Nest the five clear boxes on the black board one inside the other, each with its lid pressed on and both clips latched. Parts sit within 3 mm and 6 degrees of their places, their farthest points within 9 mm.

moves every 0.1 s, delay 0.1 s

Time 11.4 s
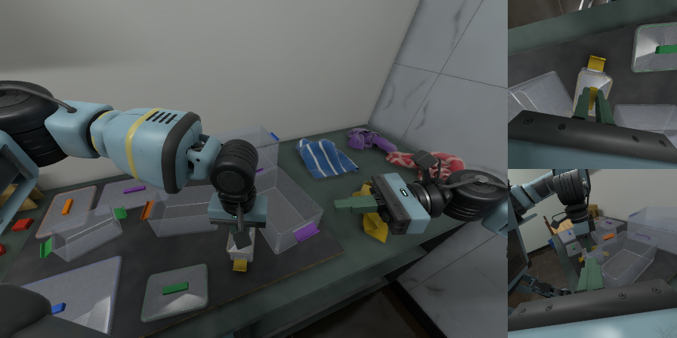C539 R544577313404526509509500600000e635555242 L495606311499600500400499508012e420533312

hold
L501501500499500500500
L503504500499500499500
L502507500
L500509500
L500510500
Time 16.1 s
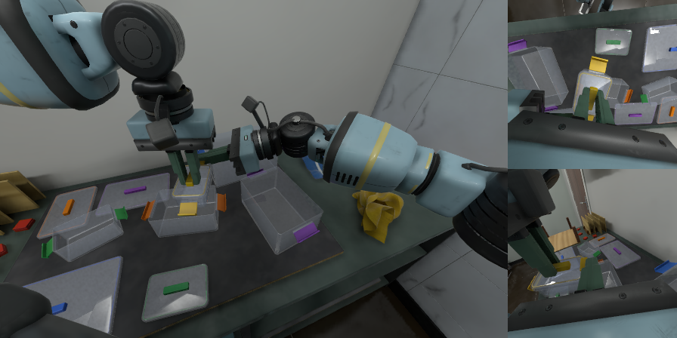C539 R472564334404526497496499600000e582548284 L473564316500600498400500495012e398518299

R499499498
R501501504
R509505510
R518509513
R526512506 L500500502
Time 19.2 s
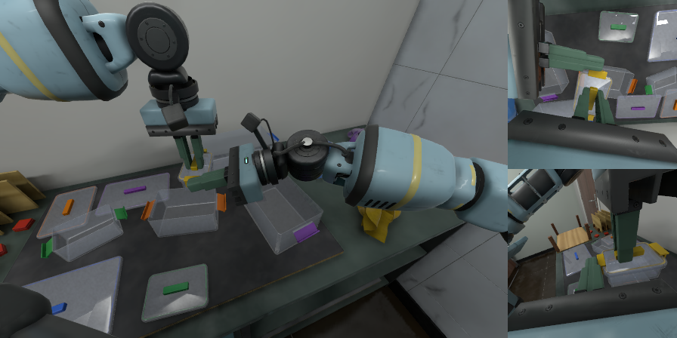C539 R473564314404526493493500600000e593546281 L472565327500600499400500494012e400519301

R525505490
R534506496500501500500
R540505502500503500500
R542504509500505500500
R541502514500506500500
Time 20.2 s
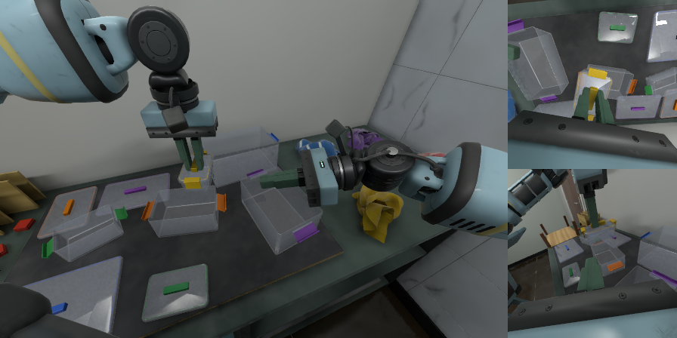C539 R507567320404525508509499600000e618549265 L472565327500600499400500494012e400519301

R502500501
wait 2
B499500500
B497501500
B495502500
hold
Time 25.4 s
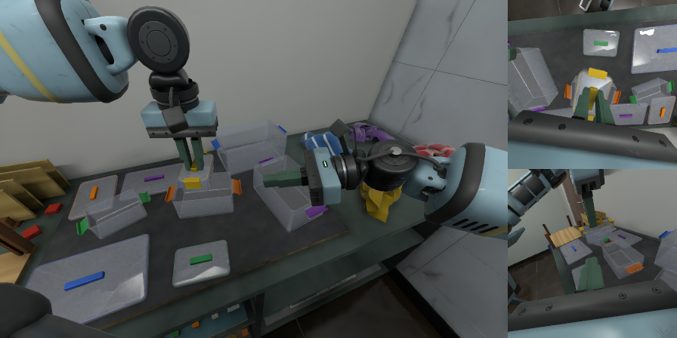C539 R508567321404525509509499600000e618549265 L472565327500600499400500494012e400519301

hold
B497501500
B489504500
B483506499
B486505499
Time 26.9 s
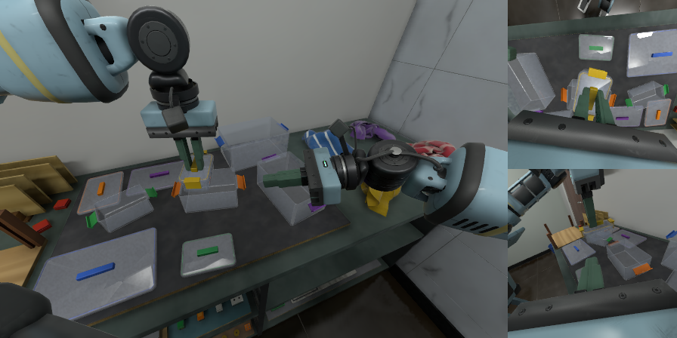C539 R508567320404525509509499600000e618549265 L472565327500600499400500494012e400519301

L495502501500502500500
L489504502500504500500
L480508503500508500500
L472512504500511500500
L464515505500514500500
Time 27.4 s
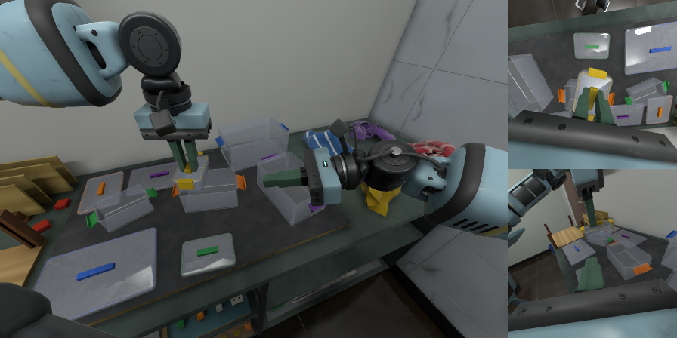C539 R508567321404525509509499600000e618549265 L467567328500600499400500501012e396521299

L458517507500517500500
L455518507500518500500e469515479
L454518507500518500500
L455518507500518500500
L455519507500518501500
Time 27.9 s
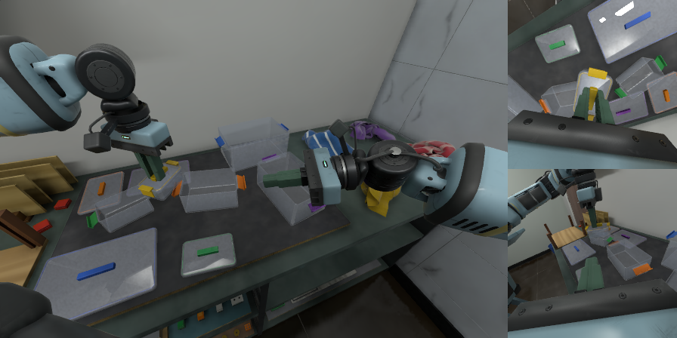C539 R508567321404525509509499600000e618549265 L444577331500600499405500532012e380531289

L455518507500518501500
L455518507500518500500
L456518507501517500500
L457518507501517500500
L464515506500515500500
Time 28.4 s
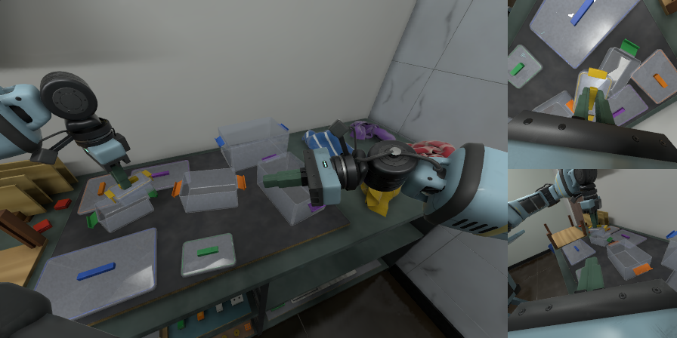C539 R508567321404526509509499600000e618549265 L419587335500600499421500562012e369540277

L472512505500511500500
L482509503500507500500
L491505501500504500500
L497502500500502501500
hold
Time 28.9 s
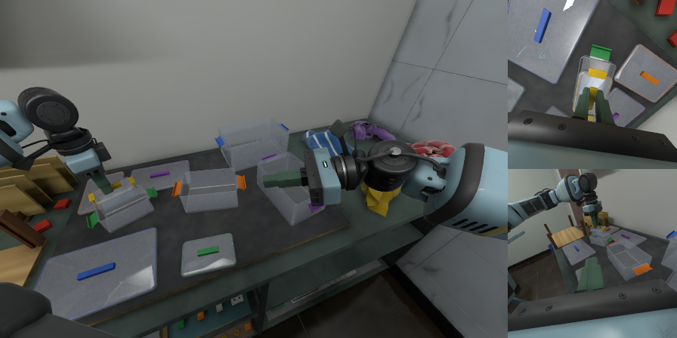C539 R508567321404526509509499600000e618549265 L405593336500600499434501575012e365543271

L500500500
hold
hold
L500503500
L501507501
L501514501
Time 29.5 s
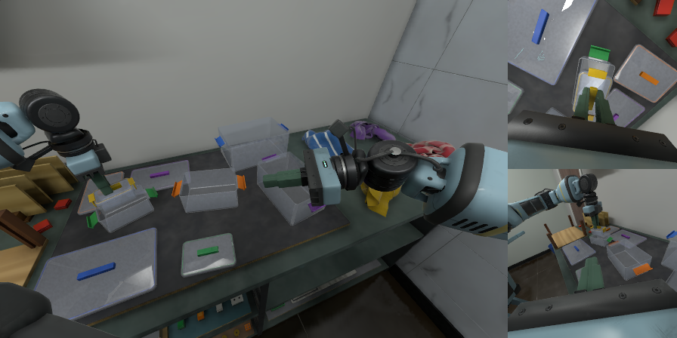C539 R508567321404526509509499600000e618549265 L405595337499600499434500576012e365543271

L501520501
L500524501
L500525501e500502501
L500520500
L500513500
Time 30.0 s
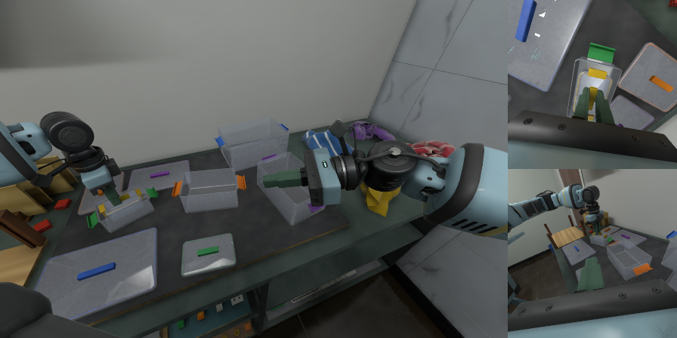C539 R508567321404526509509499600000e618549265 L405607337499600498435500576012e365545272

L500509500
L500505500
hold
L500501500
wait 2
L500501500500501500520
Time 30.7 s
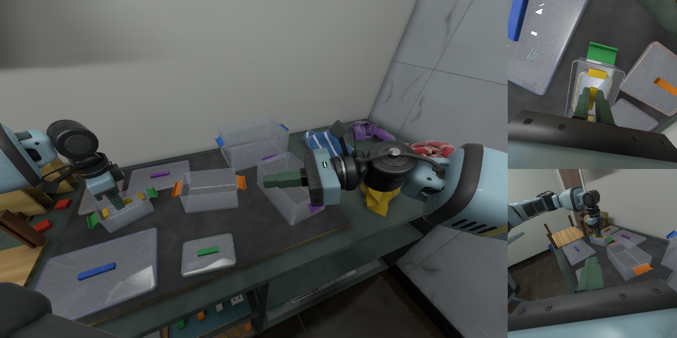C539 R508567321404525509509499600000e618549265 L405610337499600499435500576012e365546272

hold
L500501500500500499500
hold
L500499500
L500498500
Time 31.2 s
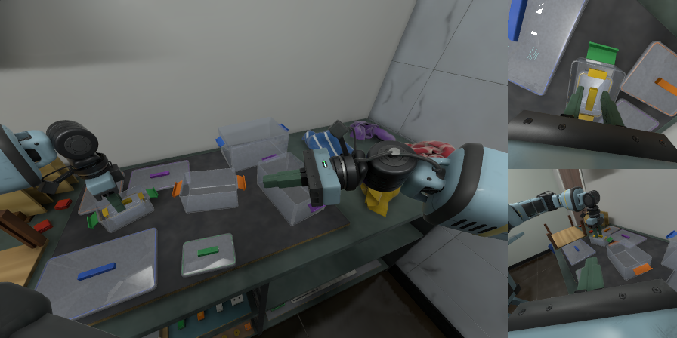C539 R508567321404526509509499600000e618549265 L405610337499600499435500576032e365546272

L501495500
L502489499
L507485497500502500500
L515483493500503500500
L524485490500505500500
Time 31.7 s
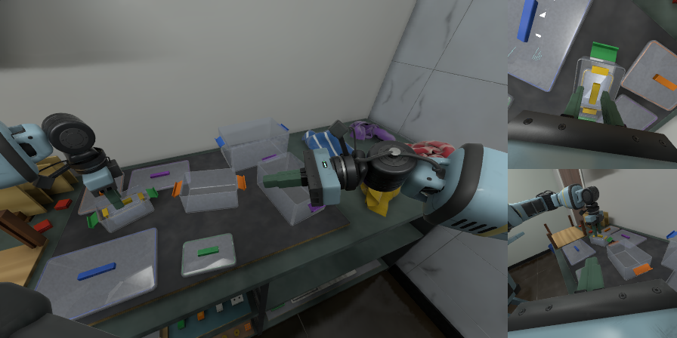C539 R508567321404526509509499600000e618549265 L408605336499600499436501577032e365546272

L532490486500506500500
L539496483500508500500e506494512
L542500481500509500500e508492515
L543503481500508500500
L543505481500508500500
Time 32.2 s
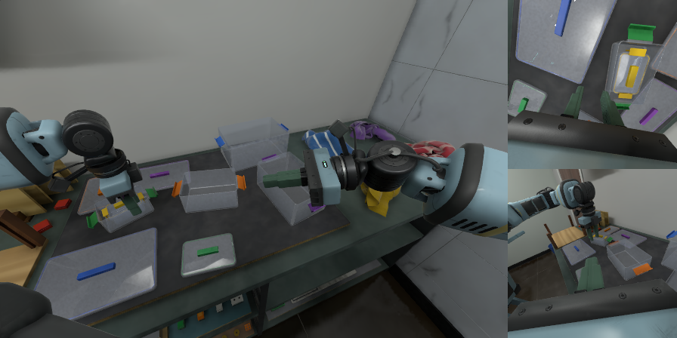C539 R508567321404526509509499600000e618549265 L428601327499600500447500585032e368542277

L543507481500509500500
L544509481500509499500
L545509481500509499500e523494526
L545509480500509499500
L544509481500509500500
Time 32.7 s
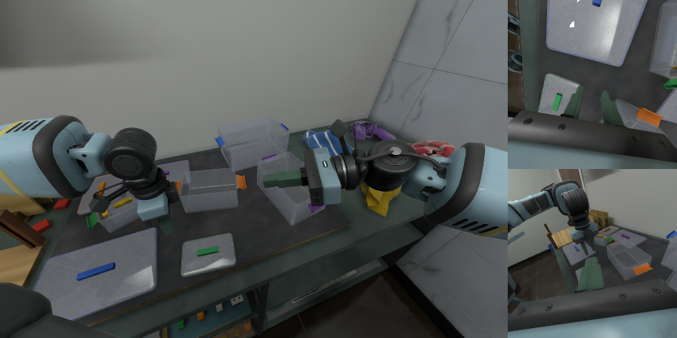C539 R508567321404526509509499600000e618549265 L452605317500600500463500593032e379540290

L542510482499509500500
L536509484500507499500
L528509487500505499500
L518507492500504499500
L509505496
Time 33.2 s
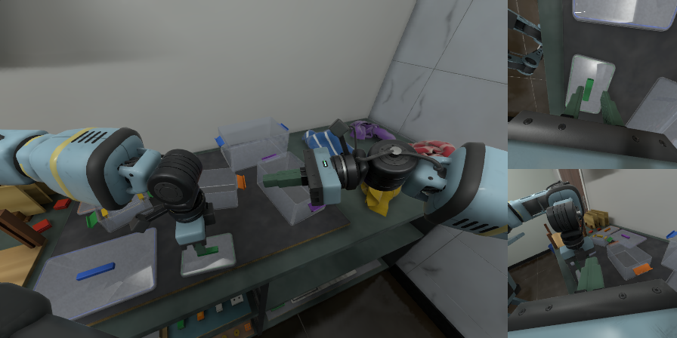C539 R508567321404526509509499600000e618549265 L472611308500600500475500597032e395541303

L504503499500501500500
hold
hold
hold
L500504499e500498500
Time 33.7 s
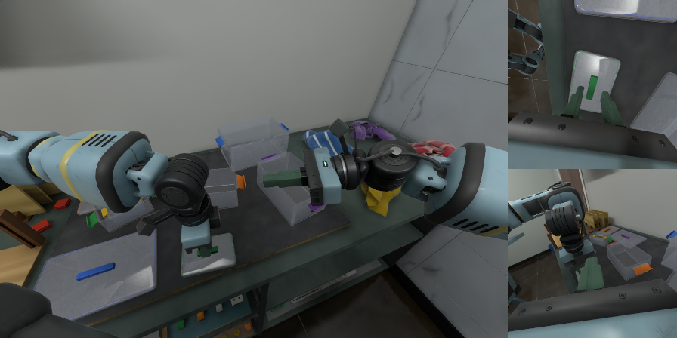C539 R508567321404526509509499600000e618549265 L474612308500600500477500597032e398542305

L501508499
L502510499
L501511499
L500509500
L500508500
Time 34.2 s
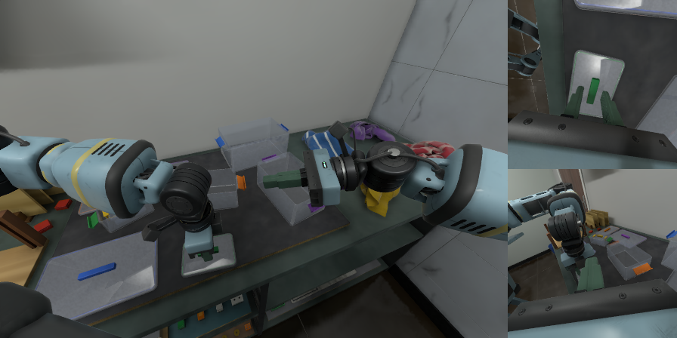C539 R508568321404526509509499600000e618550265 L474617308500600500477500597032e399544306

hold
hold
L500500500500500500468
L500500500
hold
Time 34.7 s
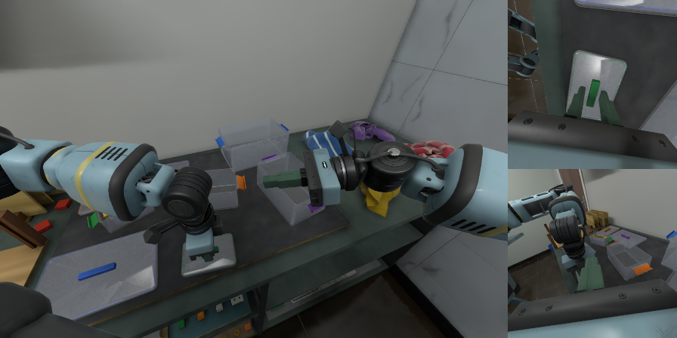C539 R508568321404526509509499600000e618550265 L474619308500600500477500597019e399545306

hold
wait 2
L499497501
L496493502500499500500
L490486505500497500500
L482481508500496500500
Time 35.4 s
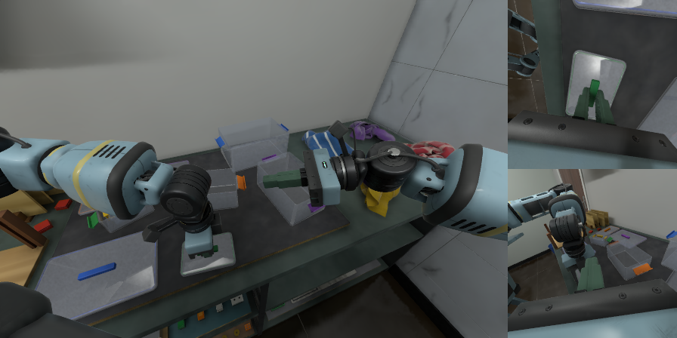C539 R508568321404525509509499600000e618550265 L474617308500600500476500597012e398544305

L473475512500495500500
L466471516499493500500
L461471518499492500500
L460474519500492500500e471492474
L461479518500492501500
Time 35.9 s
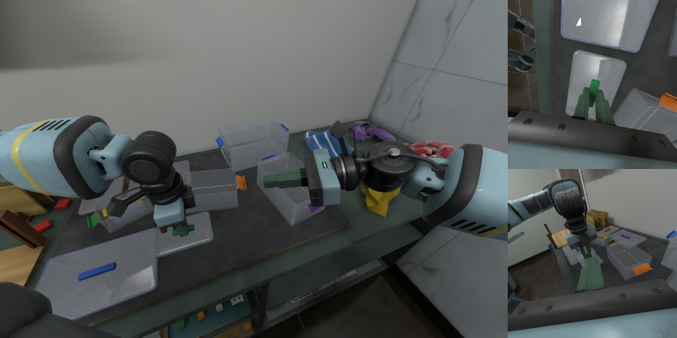C539 R508568321404525509509499600000e618550265 L458603315501600499465501594012e383540294

L463484518500492501500
L463493518500492500500
L462499518500492500500
L459503519500492501500
L457506521500491501500
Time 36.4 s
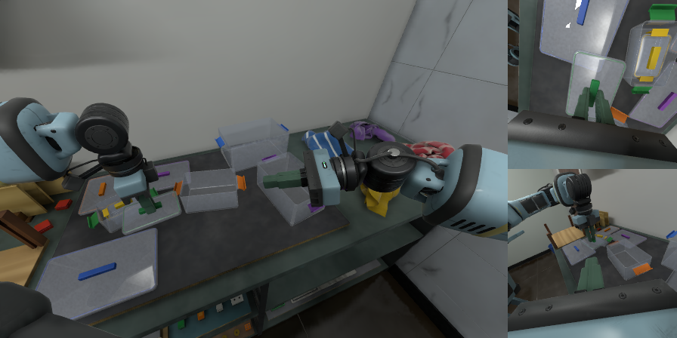C539 R508568321404525509509499600000e618550265 L436597325501600499451501587012e372541282

L456508522501491500500
L457509521501491500500
L463509518500492500500
L471507514500494501500
L482506509501496501500
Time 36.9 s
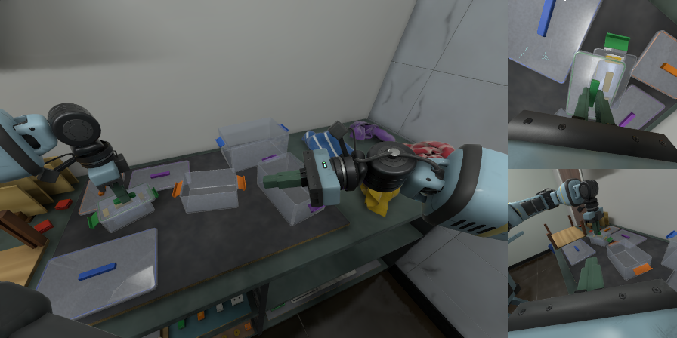C539 R508568321404526509509499600000e619550265 L413601336501600499437501578012e367544274

L491504505
L496502502
hold
hold
hold
